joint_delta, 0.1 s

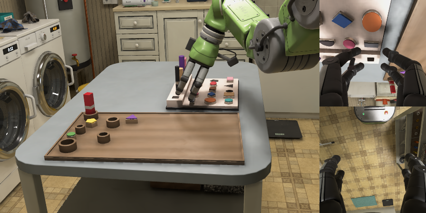R joints -29 -38 90 59 123 144 61, 388 -28 127, 0 0 -100, 0 100 0, 126, tips 18 -74 147, 18 74 147, -18 74 147, -18 -74 147. L joints 30 -4 45 64 15 -116 15, 434 520 52, -7 42 -90, -98 -18 0, 43, tips 19 27 147, 18 -32 147, -18 -27 147, -18 26 147. Torso joints 785. Base. Camera -523 235 401, 87 33 -37, 34 -94 -5

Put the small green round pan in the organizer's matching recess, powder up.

R499496501504499500500500 L538387548626520499354497t500500499i500504499m500500500r500500500 B500500500
